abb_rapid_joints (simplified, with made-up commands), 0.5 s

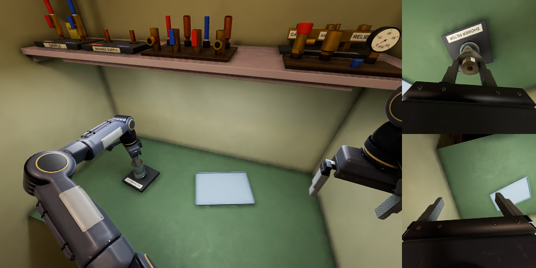R joints -37 4 -9 85 -17 100 27, 356 -164 416, 0 0 -100, 0 100 0, 110. L joints 69 45 60 68 -58 81 -41, 446 567 135, 0 0 -100, 46 89 0, 43. Torso joints 512. Base. Camera 51 37 740, 73 33 -60, 41 -91 0
T_ROB_R: MoveAbsJ [-37.4,4.3,-9.1,85.1,-17.2,100.1,26.8], v10, fine, tool0;
T_ROB_R: g_MoveTo 110.0;
T_ROB_L: MoveAbsJ [69.5,45.4,60.0,68.3,-57.7,80.7,-41.1], v10, fine, tool0;
T_ROB_L: g_MoveTo 43.1;
Set_torso [512.2];
Set_base [0.0,0.0,0.0];

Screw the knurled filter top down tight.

T_ROB_R: MoveAbsJ [-37.4,4.2,-9.1,85.4,-17.2,99.8,26.8], v10, fine, tool0;
T_ROB_L: MoveAbsJ [65.8,42.0,50.6,68.1,-50.7,77.1,19.5], v80, fine, tool0;
Set_torso [513.5];
